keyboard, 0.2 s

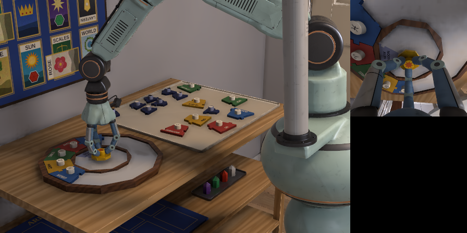R -222 663 1395, 0 100 0, 49 0 -87, 18, tips 0 -16 146, 15 8 146, -15 9 146. Base. Camera 707, 0 37 93, 100 1 0

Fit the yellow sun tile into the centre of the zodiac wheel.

> f5 x15
